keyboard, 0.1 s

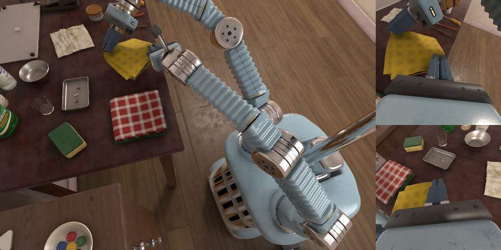R -257 529 547, -50 58 -64, -78 0 62, 2. L -106 531 543, -48 45 75, 84 0 54, 7. Camera 1384, 1 90 44, 100 -2 0

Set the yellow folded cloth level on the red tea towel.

R> d4 r9 s15 e3 x2 L> d3 r9 s21 e3 x1
